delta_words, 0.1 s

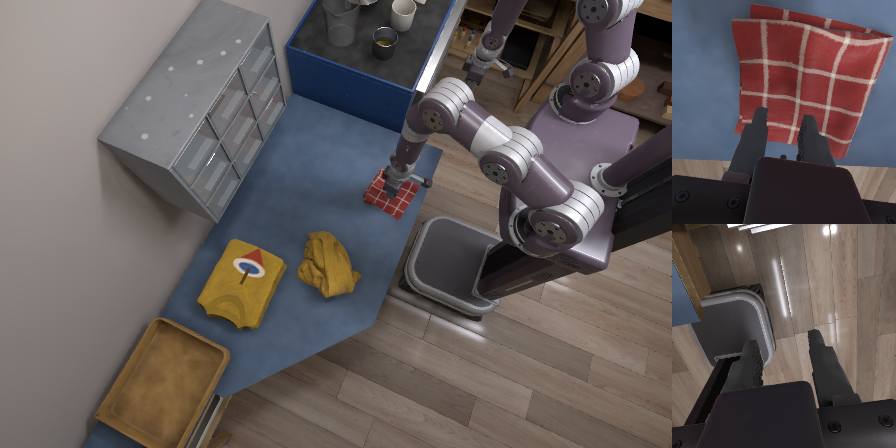R 447 1034 846, -1 100 1, 42 0 91, 44. L 191 1130 507, 1 100 -1, 53 0 85, 30. Base. Camera 1957, 0 94 33, 100 0 0

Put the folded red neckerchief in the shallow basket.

R right 0 L right 0 tipaway 0 B500500500
